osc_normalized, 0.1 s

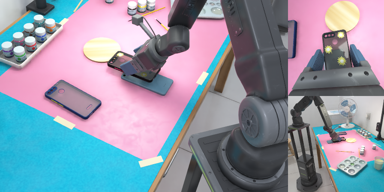R 467 92 40, 48 49 -72, 70 -71 -2, 74. Camera -291 363 768, 62 -26 -74, -32 -95 7

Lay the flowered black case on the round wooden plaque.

[0.034, 0.021, 0.047, 0.000, 0.000, 0.000, -0.44]
